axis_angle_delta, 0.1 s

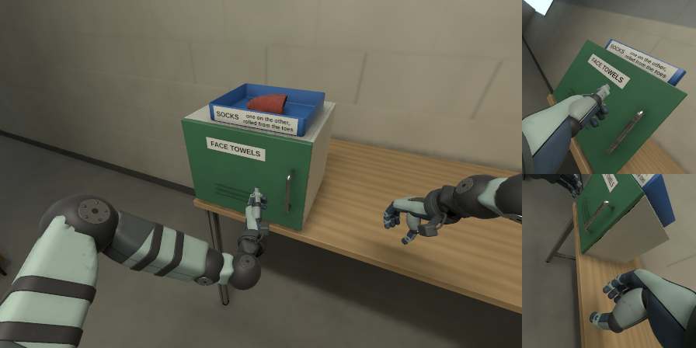R 575 -237 201, -1 0 -100, 90 43 -1, 36, tips 13 15 104, 18 63 106, 3 63 105, -11 64 102. L 627 49 200, 76 -65 -3, -66 -75 -2, 0, tips 54 -80 67, 19 -68 88, 4 -71 93, -11 -66 89. Base. Head 9 34. Camera 143 12 629, 81 12 -57, 15 -99 0

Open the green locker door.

right position: 0.0 0.0 0.0; gripper: 3.6; thumb: 0.0 0.0 0.0; index: 0.0 0.0 0.0; middle: 0.0 0.0 0.0; ring: 0.0 0.0 0.0
left position: 0.3 -0.6 -0.3; rotation: -0.88 -0.30 0.38 2.7; index: 0.0 0.0 0.0; middle: 0.0 0.0 0.0; ring: 0.0 0.1 0.0
